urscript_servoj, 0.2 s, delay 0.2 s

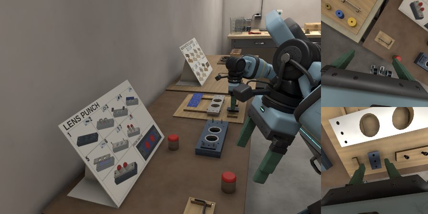R joints 136 105 -78 131 103 -109 47, 292 -472 43, 0 0 -100, -33 -95 0, 56. L joints 157 52 -74 111 107 -110 63, 449 255 246, 34 -1 -94, -1 -100 1, 110. Torso joints 285. Base. Camera 606 680 556, 5 -91 -40, -100 -2 -7
servoj([2.3654, 1.8410, -1.3605, 2.2943, 1.7989, -1.9005, 0.8177]) # right
rq_move(124) # right
servoj([2.7341, 0.9114, -1.2931, 1.9367, 1.8685, -1.9215, 1.0954]) # left
rq_move(0) # left
set_torso([0.285])
set_base([0.000, 0.000, 0.0000])

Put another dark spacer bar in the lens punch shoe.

servoj([2.3516, 1.8479, -1.3758, 2.2986, 1.7812, -1.8772, 0.8142]) # right
